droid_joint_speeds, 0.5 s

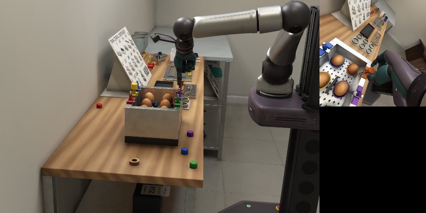R joints -86 49 -84 98 13 80 91, 434 119 182, -1 0 -100, -1 -100 0, 15, tips 15 26 124, 16 67 126, 6 44 67, -10 41 59, -21 40 54. Torso joints 584. Base. Camera 375 1628 593, 8 -94 -33, -99 -10 3

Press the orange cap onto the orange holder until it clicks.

[-0.03, -0.08, -0.09, 0.08, -0.07, -0.06, -0.07, 0.85, 0.000, 0.003, 0.000, -0.002, 0.003, -0.002, 0.000, -0.002, 0.010, 0.000, 0.000, 0.006, -0.001, 0.000, 0.006, 0.000, 0.000, 0.000, 0.000]
